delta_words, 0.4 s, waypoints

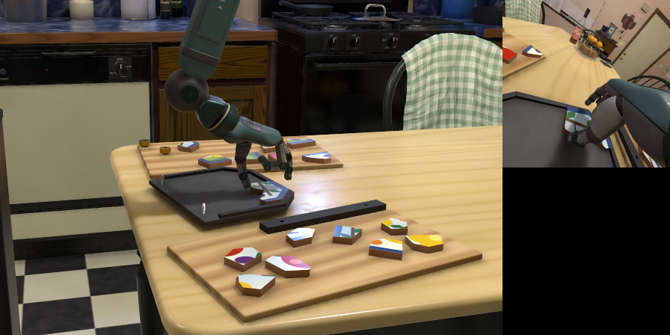R 39 405 1256, 18 97 18, 98 -19 6, 43, tips 15 7 125, 15 86 125, 6 44 74. Base. Camera 1198, 1 29 96, 100 -2 0

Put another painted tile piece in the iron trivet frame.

R right 18 up 20 near 30 cw 5 tipleft 2 close 7t500504500i500494500m500500499 B500500500
